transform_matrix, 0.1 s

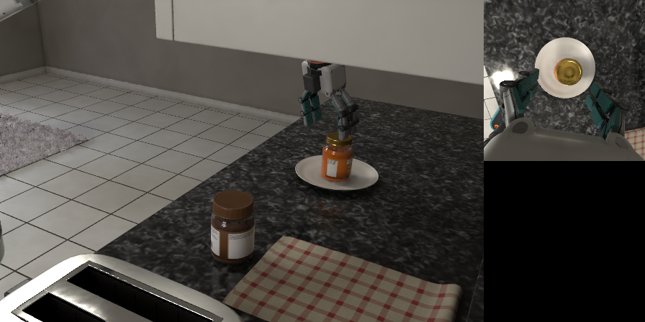R 919 -154 144, 24 9 -97, 36 -93 1, 100. Camera 438 -1158 533, 24 88 -40, 97 -25 2
matrix: 0.900 0.363 0.242 0.919 0.352 -0.932 0.088 -0.154 0.257 0.006 -0.966 0.144; gripper: 0.100

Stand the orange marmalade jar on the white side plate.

matrix: 0.900 0.363 0.240 0.883 0.352 -0.932 0.090 -0.149 0.257 0.004 -0.967 0.152
